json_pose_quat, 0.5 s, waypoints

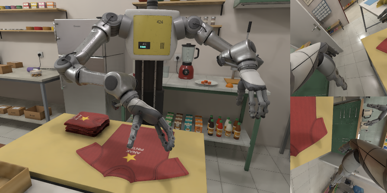R 735 -45 160, 75 2 -66, -17 97 -16, 104, tips 9 -10 133, 25 112 135, 6 113 135, -11 113 131. L 590 327 227, 0 0 -100, -100 0 0, 104, tips 9 10 133, 25 -112 135, 6 -113 135, -11 -113 131. Base. Camera 1211 -83 472, -95 4 -31, 4 100 2
{"right": {"position": [0.735, -0.045, 0.160], "rotation": [0.408, -0.109, 0.905, -0.039], "gripper": 0.104, "thumb": [0.009, -0.010, 0.133], "index": [0.025, 0.112, 0.135], "middle": [0.006, 0.113, 0.135], "ring": [-0.011, 0.113, 0.131]}, "left": {"position": [0.590, 0.327, 0.227], "rotation": [0.001, 0.707, -0.707, -0.001], "gripper": 0.104, "thumb": [0.009, 0.010, 0.133], "index": [0.025, -0.112, 0.135], "middle": [0.006, -0.113, 0.135], "ring": [-0.011, -0.113, 0.131]}, "base": [0.000, 0.000, 0.000]}

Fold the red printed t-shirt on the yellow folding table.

{"right": {"position": [0.697, -0.052, 0.131], "rotation": [0.099, 0.092, 0.991, -0.003], "middle": [0.007, 0.113, 0.135]}, "left": {"position": [0.590, 0.326, 0.227], "rotation": [0.000, 0.707, -0.707, 0.000]}, "base": [0.001, 0.001, 0.000]}
